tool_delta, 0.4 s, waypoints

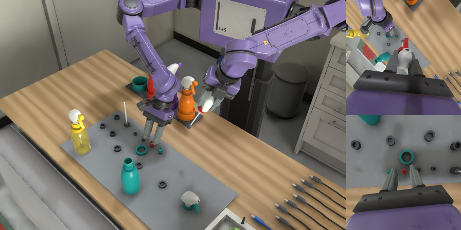R -72 891 869, -26 91 -33, -78 0 62, 34. L 105 662 790, -33 92 20, 92 36 -16, 29. Base. Camera 945, 0 67 74, 100 0 0

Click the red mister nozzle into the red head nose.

R491500522499500500466 L500500500500500500490
